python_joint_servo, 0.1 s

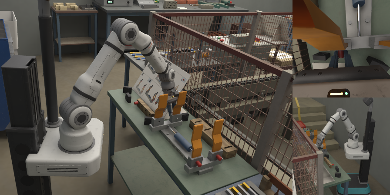R joints -33 29 109 -24 36 120, 539 244 897, 25 -13 -96, -90 -39 -18, 16. Torso joints 461. Base. Camera 236 -1028 1657, 10 88 -46, 99 -7 9
arm.servo_j([-0.572, 0.514, 1.896, -0.425, 0.634, 2.089])
arm.gripper.move(0.016)
torso.move(0.461)
base.move(0.000, 0.000, 0.000)

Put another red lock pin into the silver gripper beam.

arm.servo_j([-0.561, 0.513, 1.899, -0.423, 0.629, 2.077])
arm.gripper.move(0.000)
